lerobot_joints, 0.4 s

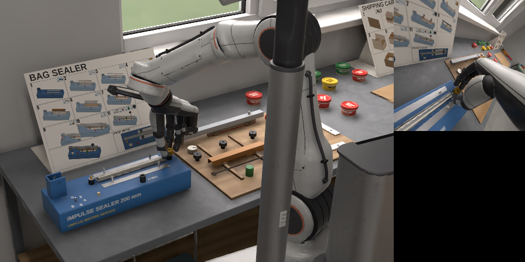R joints -25 5 117 -62 67 80, 559 94 101, -2 0 -100, 64 -77 -1, 26, tips 21 43 177, 34 90 178, 9 90 178, -14 57 94, -30 56 84. Torso joints 388. Base. Camera -729 631 887, 80 -39 -47, -43 -90 1
{"j1.pos": -24.5, "j2.pos": 5.4, "j3.pos": 116.5, "j4.pos": -61.7, "j5.pos": 66.7, "j6.pos": 80.4, "grip.pos": 19, "thumb_x.pos": 20.8, "thumb_y.pos": 42.7, "thumb_z.pos": 177.0, "index_x.pos": 33.7, "index_y.pos": 89.9, "index_z.pos": 178.4, "middle_x.pos": 9.1, "middle_y.pos": 89.7, "middle_z.pos": 178.0, "ring_x.pos": -13.8, "ring_y.pos": 56.8, "ring_z.pos": 94.1, "little_x.pos": -30.0, "little_y.pos": 55.7, "little_z.pos": 84.4, "t1.pos": 388.5, "forward.pos": 0.0, "left.pos": 0.0, "turn_left.pos": 0.0}

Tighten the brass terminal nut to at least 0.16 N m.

{"j1.pos": -16.2, "j2.pos": -4.2, "j3.pos": 127.0, "j4.pos": -46.2, "j5.pos": 34.8, "j6.pos": 49.6, "grip.pos": 19, "thumb_x.pos": 21.0, "thumb_y.pos": 42.2, "thumb_z.pos": 177.0, "index_x.pos": 33.7, "index_y.pos": 89.9, "index_z.pos": 178.5, "middle_x.pos": 9.1, "middle_y.pos": 90.0, "middle_z.pos": 178.0, "ring_x.pos": -13.8, "ring_y.pos": 56.8, "ring_z.pos": 93.7, "little_x.pos": -30.1, "little_y.pos": 55.8, "little_z.pos": 84.2, "t1.pos": 388.4, "forward.pos": 0.1, "left.pos": 0.0, "turn_left.pos": 0.0}
